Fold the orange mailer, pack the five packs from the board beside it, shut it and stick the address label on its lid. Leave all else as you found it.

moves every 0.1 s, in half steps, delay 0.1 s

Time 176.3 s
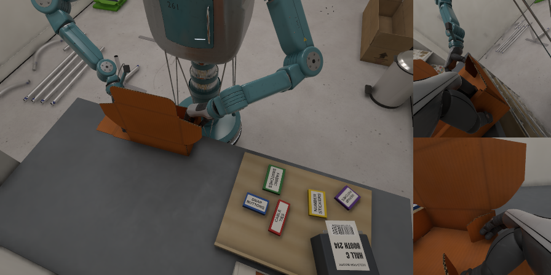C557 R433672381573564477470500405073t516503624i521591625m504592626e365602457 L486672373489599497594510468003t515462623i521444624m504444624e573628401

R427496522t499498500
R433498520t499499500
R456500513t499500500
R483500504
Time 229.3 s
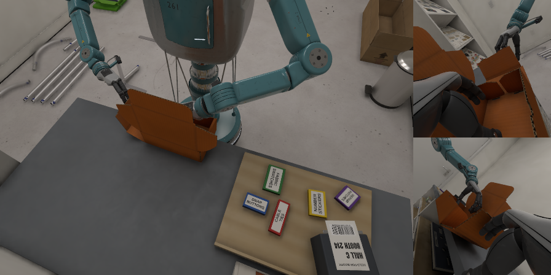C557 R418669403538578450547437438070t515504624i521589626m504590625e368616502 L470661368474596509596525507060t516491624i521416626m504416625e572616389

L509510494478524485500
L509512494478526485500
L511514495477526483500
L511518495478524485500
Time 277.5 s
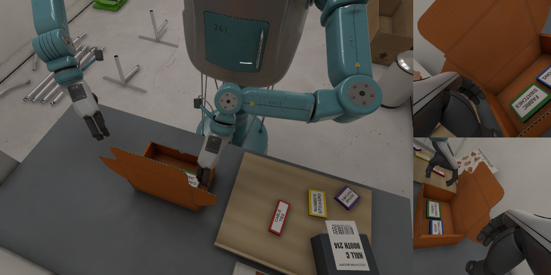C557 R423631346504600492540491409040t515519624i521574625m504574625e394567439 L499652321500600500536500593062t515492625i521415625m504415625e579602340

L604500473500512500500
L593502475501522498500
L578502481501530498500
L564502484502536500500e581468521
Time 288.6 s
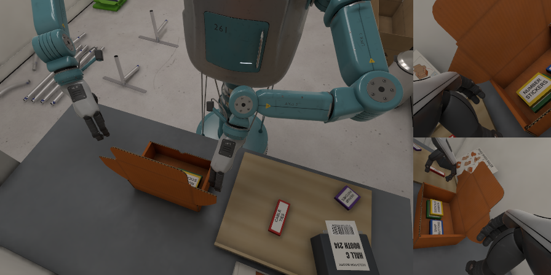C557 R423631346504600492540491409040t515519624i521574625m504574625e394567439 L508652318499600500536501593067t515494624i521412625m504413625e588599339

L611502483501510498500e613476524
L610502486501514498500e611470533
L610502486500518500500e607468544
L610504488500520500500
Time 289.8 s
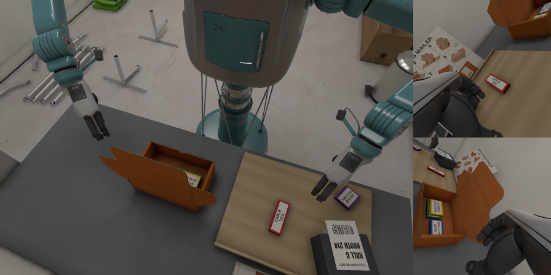C557 R423631346504600492540491409040t515519624i521574625m504574625e394567439 L579653309499600500568501574067t515494624i521412625m504413625e645581371

L610504488501520498500
L602502488500520500500
L564502493
L522500497500506500500
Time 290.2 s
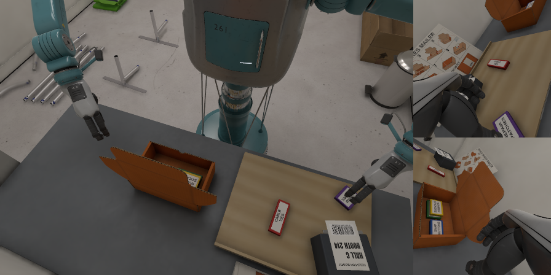C557 R423631346504600492540491409040t515519624i521574625m504574625e394567439 L601654307500600500576500565067t515494624i521412625m504413625e649577379

hold
hold
L498534499t500502500i500498500m501498500
L498566499t500508500i500492500m501492500
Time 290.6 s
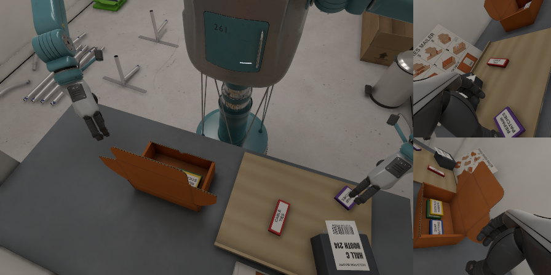C557 R423631346504600492540491409040t515519624i521574625m504574625e394567439 L602654306500600500577500563067t515494624i521412625m504412625e650577379

L498574499t500508500i500492500m500491500
L500562498m500494500
L500556500
L500550500
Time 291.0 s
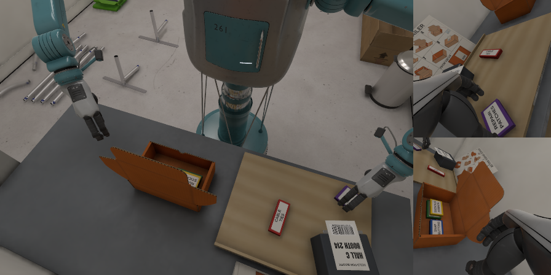C557 R423631346504600492540491409040t515519624i521574625m504574625e394567438 L601669306500600500578500563083t515502624i521404625m504404626e647581374

L500530500
L500510500
hold
L500500500500502500500
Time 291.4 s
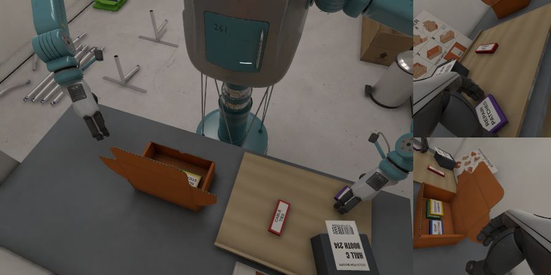C557 R423631346504600492540491409040t515519624i521574625m504574625e394567438 L601674306500600500577500563084t515503624i521404625m504404626e645584372

hold
hold
Lt500497500i500503500m500502500
Lt500495500i500505500m500505500
Lt500495500
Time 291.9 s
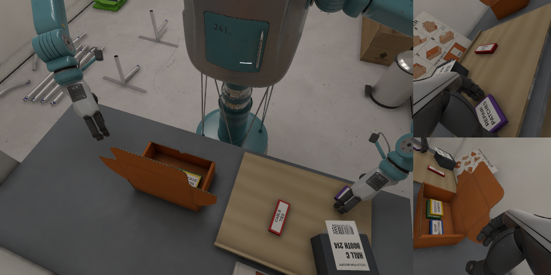C557 R423631346504600492540491409040t515519624i521574625m504574625e394567438 L601674306500600500578500563081t515501624i521406625m504405626e645584372

Lt500495500i500505500m500505500
Lt500495500i500505500m500505500
Lt500495500i500505500m500505500
Lt500495500i500505500m500505500
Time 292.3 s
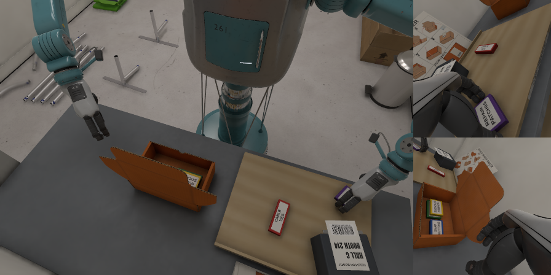C557 R423631346504600492540491409040t515519624i521574625m504574625e394567438 L601674306500600500578500563068t516495624i521412625m504412626e645584372

Lt500496500i500505500m500505500
Lt500496500i500505500m500505500
Lt500496500i500505500m500505500
Lt499500500i499500500m500505500
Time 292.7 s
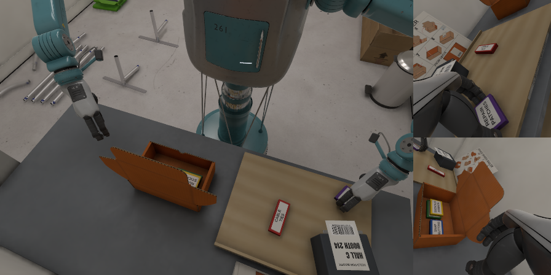C557 R423631346504600492540491409040t515519624i521574625m504574625e394567438 L601674306500600500578500563057t515491624i521418625m504419626e645584372

Lt500496500i500502500m500501500
Lt500489499i500506499m500502499
Lt501481498i500511499m500504499
Lt501481498i500511499m500506499
Lt501480498i499513499m500508499
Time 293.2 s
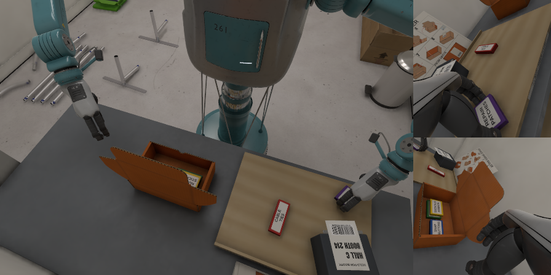C557 R423631346504600492540491409040t515519624i521574625m504574625e394567438 L601674306500600500578500563055t515489624i521419625m504418625e645584372

hold
hold
hold
L498454500
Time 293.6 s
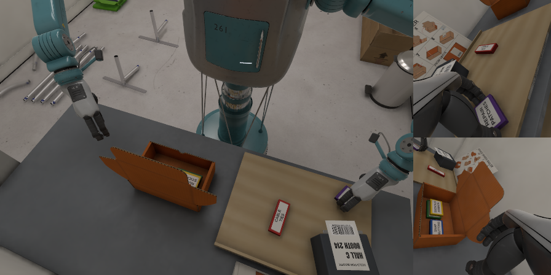C557 R423631346504600492540491409040t515519624i521574625m504574625e394567438 L601674306500600500578500563054t515489624i521419625m504419626e645584372

L490414502500498500500
L462414505500494500500
L428442507500492500500
L405466507500490500500
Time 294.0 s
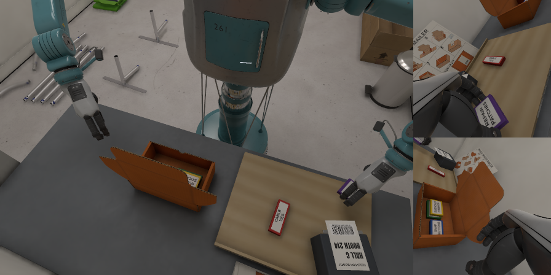C557 R423631346504600492540491409040t515519624i521574625m504574625e394567438 L596659307500600500576500565054t515489624i521420625m504419626e648580376

L393484509500486500500e479510464
L389490510500486500500e470512454
L389490510500486502500
L389494510500486502500
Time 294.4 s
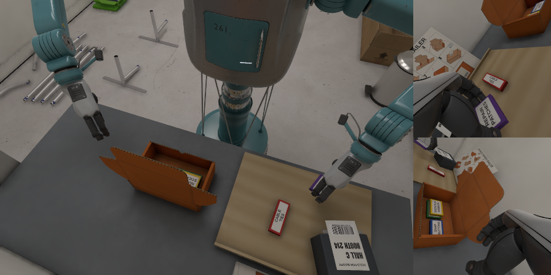C557 R423631346504600492540491409040t515519624i521574625m504574625e394566438 L570655309500600500569500572054t515489624i521420625m504419626e642582367

L389494510500486500500
L389492510500486500500
L391490510500486502500
L391492510500486502500e420526441
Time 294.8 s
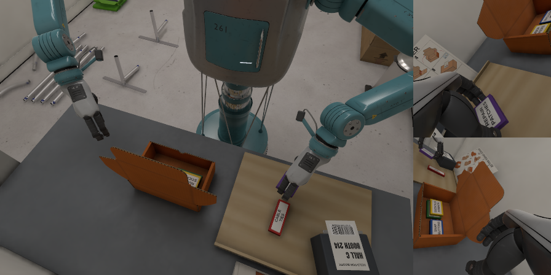C557 R423631346503600492540491409040t515519624i521574625m504574625e394566438 L550654311500600500563500578054t515489624i521420625m504419626e633587357

L391492510500486500500e412522443
L390492512498488500500e405524449
L390492514498488500500e399524457
L392496520500488500500e394522464
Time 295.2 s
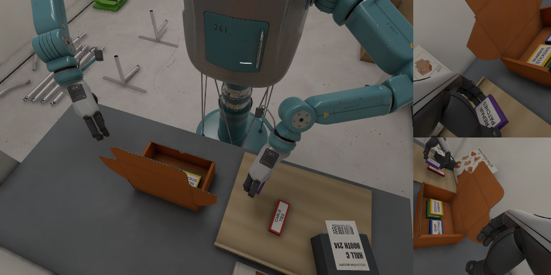C557 R423631346503600492540491409040t515519624i521574625m504574625e394567438 L526653313500600500555500584054t515489624i521420625m504419626e615593345

L393498526500490500500
L395500532500490500500
L395500534500490500500
L395498534498492500500e388512498
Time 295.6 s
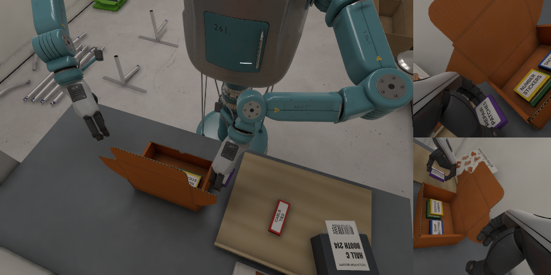C557 R423631346503600492540491409040t515519624i521574625m504574625e394567438 L503652319500600501548500588054t515489624i521420625m504419626e592597339

L395500534498492500500e388506507
L395500534498492500500e387506517
L395500536500492500500e389504525
L395500536500490500500e389502533
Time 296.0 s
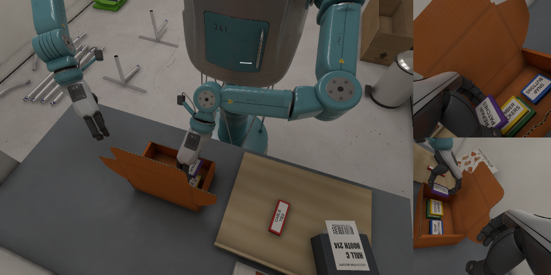C557 R423631346503600492540491409040t515519624i521574625m504574625e394566438 L481652326500600500542500591054t515489624i521420625m504419626e567600340

L398506531500490500500e393502542
L410530520499494502500e407510551
L428556509499496502500e426518553
L457568500
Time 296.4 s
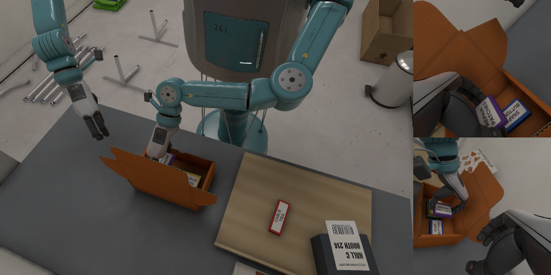C557 R423631346504600492540491409040t515519624i521574625m504574625e394566438 L459658331500600500536500593054t515489624i521420625m504419626e541601352

L480568495
L494558493
L500546498
L500526498
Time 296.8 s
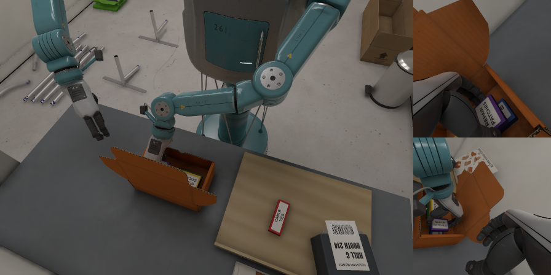C557 R423631346504600492540491409040t515519624i521574625m504574625e394567438 L456669330500600500536500593054t515489624i521420625m504419626e537606357

hold
L500502500
hold
hold
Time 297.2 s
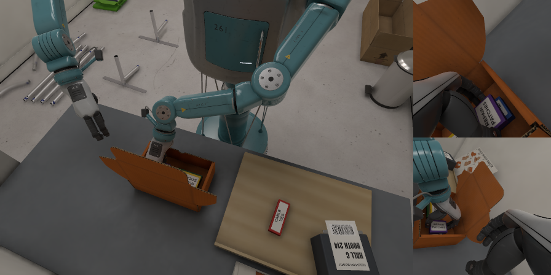C557 R423631346504600492540491409040t515519624i521574625m504574625e394567438 L456672330500600500536500593054t515489624i521420625m504419626e537607358

hold
Lt501490499i500507499m500504499
Lt499500500i500501500m500501500
Lt500501500i500499500m500499500
Lt500501500i500498500m500498500
Lt500501500i500497500m500497500
Lt500502500i500497500m500497500
Lt500507500i500492500m500492500
Lt500508500i500491500m500491500
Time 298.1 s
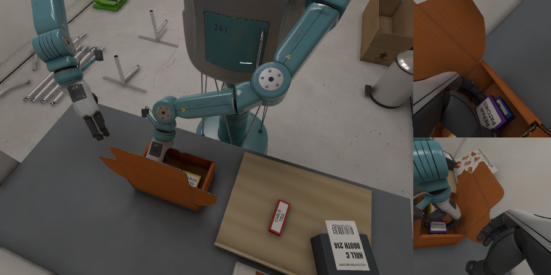C557 R423631346504600492540491409040t515519624i521574625m504574625e394567438 L456672330500600500536500593061t515492624i521416625m504416626e537607358

Lt500506500
hold
hold
hold
hold
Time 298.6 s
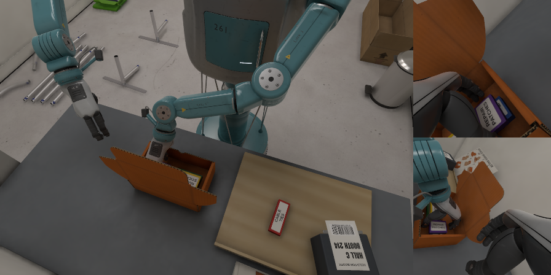C557 R423631346504600492540491409040t515519624i521574625m504574625e394567438 L456672330500600500536500593077t515500624i521407626m504407626e537607358

hold
L501452506
L508408508e518460465
L533402502e538458452
L560424494e559470447
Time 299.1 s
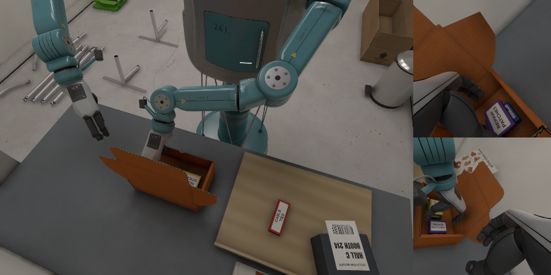C557 R423631346504600492540491409040t515519624i521574625m504574625e394567439 L457660332499600499536501593077t515500624i521407626m504407626e539603354

L586456481
L602484471
L612498469
L614500468e610496469
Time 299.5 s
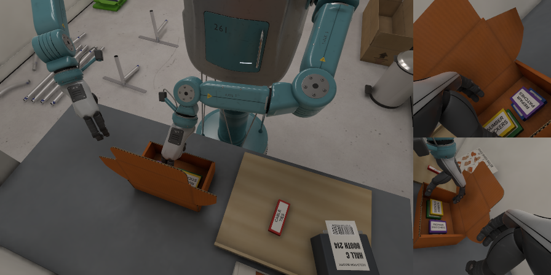C557 R423631346504600492540491409040t515519624i521574625m504574625e394567438 L476652327499600499536501593077t515500624i521407626m504407626e556600344

L612500469e610490477
L612500469e610490486
L612500469e612490493
L607500468501504498500e610486502
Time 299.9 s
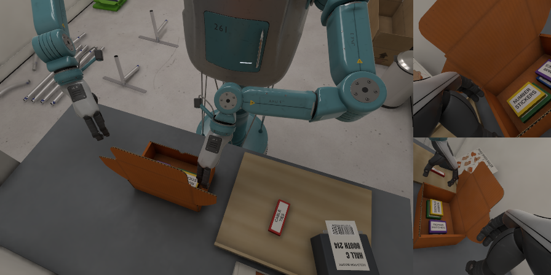C557 R423631346504600492540491409040t515519624i521574625m504574625e394567439 L503652320499600500536501593077t515500624i521407626m504407626e585599339

L591500468501516498500e601482510
L573502472500528500500e590480515
L552502475500534500500
L536502479502538500500
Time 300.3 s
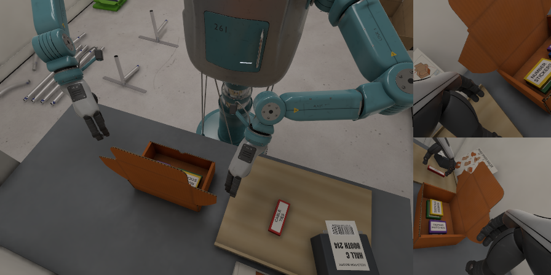C557 R423631346504600492540491409040t515519624i521574625m504574625e394566439 L518652315500600500549501587077t515500624i521407626m504407626e601596341

L526502479502538500500
L524502482500538500500
L526502481500538500500
L526502481500536500500
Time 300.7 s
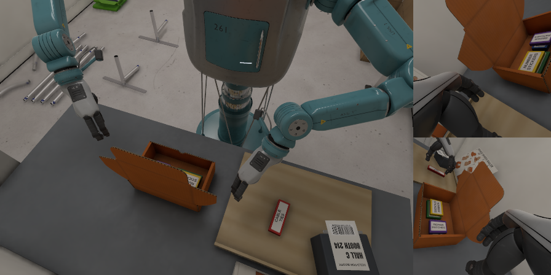C557 R423631346504600492540491409040t515519624i521574625m504574625e394567439 L524652311500600500572500570077t515500624i521407626m504407626e611592343

L524500482500536500500
L524500482500538500500
L526502481500538500500
L526502479500538500500
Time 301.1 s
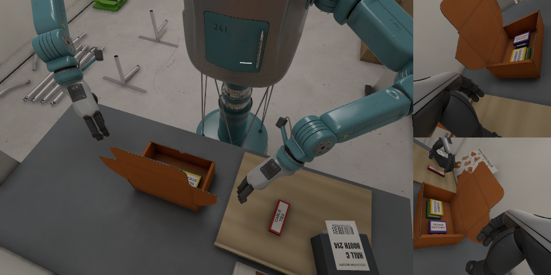C557 R423631346504600492540491409040t515519624i521574625m504574625e394567439 L529652307500600500588500548077t515500624i521407626m504407626e615589345

L526502481500538500500e502492500
L524502482500538500500
L524502482500538500500
L524502482500538500500
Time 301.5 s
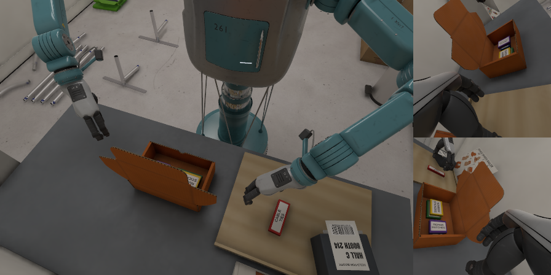C557 R423631346504600492540491409040t515519624i521574625m504574625e394566439 L535653303500600500598500522077t515500624i521407626m504407626e616588345

L524502482500538500500
L524502482500538500500
L524502482500538498500
L524500482500538498500
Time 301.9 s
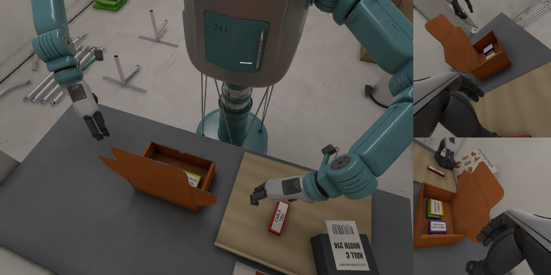C557 R423631346504600492540491409040t515519624i521574625m504574625e394567438 L540653299500600500600500494077t515500624i521407626m504407626e613590344

L524502482500538500500
L524502482500538500500
L524502482498538500500
L523502484498536499500
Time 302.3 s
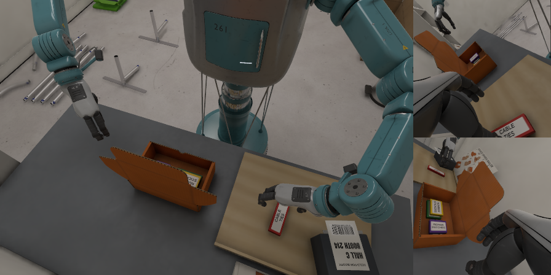C557 R423631346503600492540491409040t515519624i521574625m504574625e394567438 L545653295500600500594500467077t515500624i521407626m504407626e606592341

L514500490500522498500
hold
hold
L500500500500500500500
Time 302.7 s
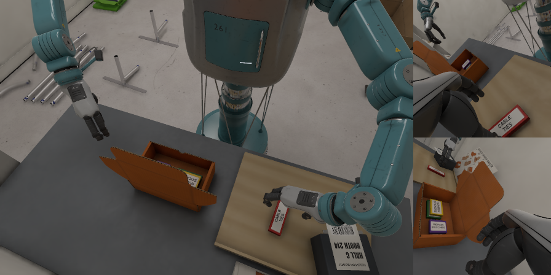C557 R423631346504600492540491409040t515519624i521574625m504574625e394566438 L548653293500600500589500454077t515500624i521407626m504407626e600592340

hold
hold
L500534498t500497500i500502500m500502500
L501566498t500495500i500504500m500505500e473524500
L501574498i500504500e469528501
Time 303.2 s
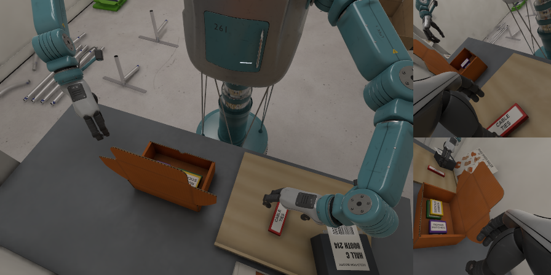C557 R423631346504600492540491409040t515519624i521574625m504574625e394566438 L548658293500600500589500454075t515498624i521408625m504408626e599593340

L500562498t500495500i500504500m500505500
L500558500t500496500i500504500m500505500
L500550500t500496500i500504500
L500530502t500496500m500501500
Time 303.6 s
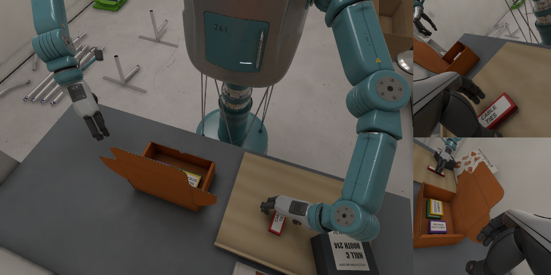C557 R423631346504600492540491409040t515519624i521574625m504574625e394567438 L548672293500600500589500454063t515493624i521414625m504415626e592600340

L500510500t500499500m500501500
Lt500496500i500503500m500502500
Lt500499500i500501500m500501500
Lt500498500i500502500m500503500
Lt500496500i500505500m500505500
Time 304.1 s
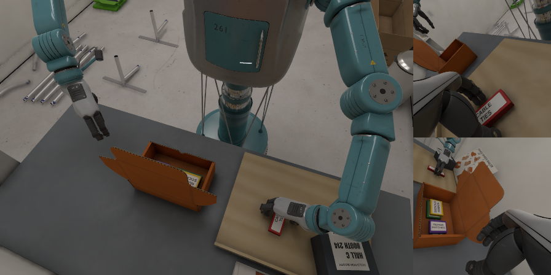C557 R423631346504600492540491409040t515519624i521574625m504574625e394567439 L548674293500600500589500454057t515489624i521417625m504417626e589602340

Lm500505500
Lt500496500i501505500m500506500
Lt500496500i501505500m500506500
Lt500496500i500505500m500506500
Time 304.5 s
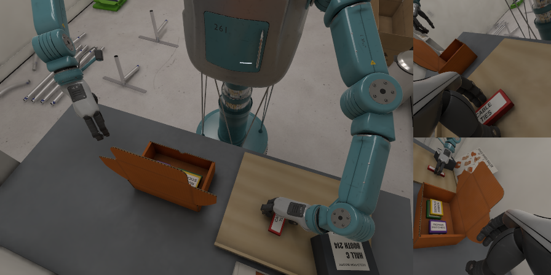C557 R423631346504600492540491409040t515519624i521574625m504574625e394567438 L548674293500600500589500454048t515485624i521422625m504422626e589602340

Lt500496500i500505500m500506500
Lt500496500i500505500m500506500
Lt500496500i500505500m500506500
Lt500496500i500505500m500506500
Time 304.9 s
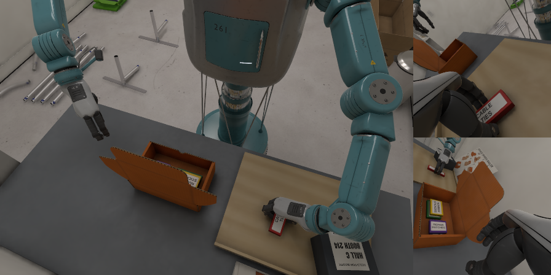C557 R423631346504600492540491409040t515519624i521574625m504574625e394567438 L548674293500600500589500454037t515481625i521428626m504430626e589602340

Lt499500500i500506500m500501500
Li500506500m500500499
Lt500495499i500502499m500503498
Lt501486497i500505498m500506498
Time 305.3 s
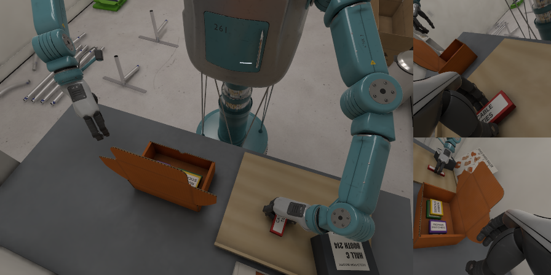C557 R423631346504600492540491409040t515519624i521574625m504574625e394567438 L548674293500600500589500454033t515481625i521433626m504432626e589602340

Lt502479495i499509497m500507498
Lt502479495i499511497m500508498
Lt502481496
hold
